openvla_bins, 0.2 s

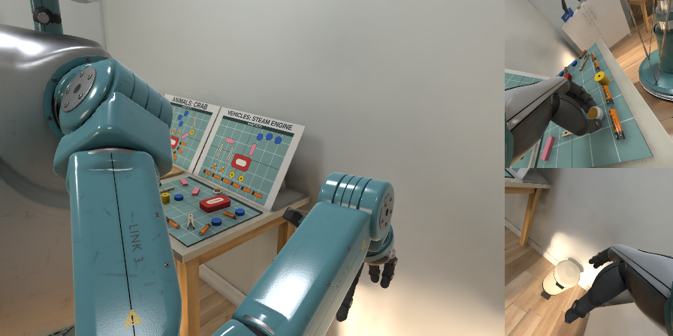R 172 198 523, -4 94 34, 71 -21 67, 96, tips 15 -12 123, 21 106 124, 4 106 125. L -354 76 1112, -4 94 34, -87 -20 45, 24, tips 16 -26 124, 24 -66 125, 6 -65 125. Base. Camera 1242, 4 -94 -34

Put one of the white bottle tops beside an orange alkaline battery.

128 128 128 128 128 128 255 128 128 128 128 128 128 128 128 128 128 134 130 128 128 128 25 127 130 128 128 128 128 128 128 128 128 128 128
